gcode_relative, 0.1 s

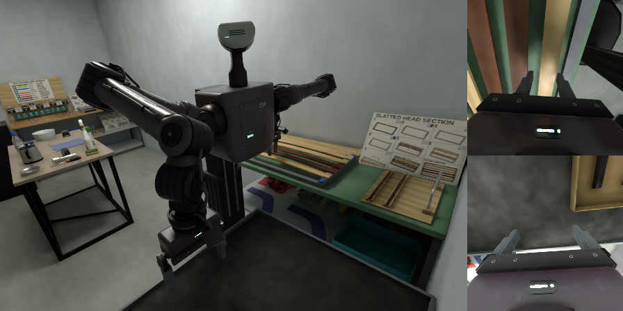R 386 -476 1042, 0 0 -100, 0 -100 0, 110. L -93 378 880, 0 0 -100, 3 -100 0, 48. Base. Camera 708 -633 1441, -69 60 -40, 68 72 -9

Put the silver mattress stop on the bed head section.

T2 G91 G1 X14.9 Y13.2 Z0.4 A-0.3 B-0.1 C2.4 S29.6
